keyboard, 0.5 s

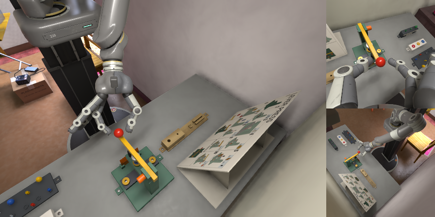R -143 458 308, 6 71 -71, -98 -11 -19, 42, tips 0 -34 176, 30 124 157, 0 31 178, -30 121 160. Camera 667, 0 76 64, 100 0 0

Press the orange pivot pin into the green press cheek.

> d55 r39 w48
